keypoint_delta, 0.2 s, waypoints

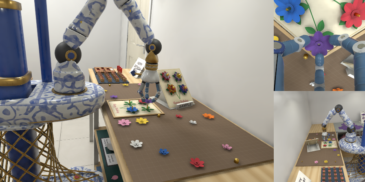R 79 328 871, -1 100 0, 79 1 61, 38, tips 0 -27 146, 24 14 146, -23 13 147. Base. Camera 402, 2 32 95, 100 -7 0

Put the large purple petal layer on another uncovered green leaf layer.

R499514498513501507487500492t500504499i495496498m504497499 B500500500
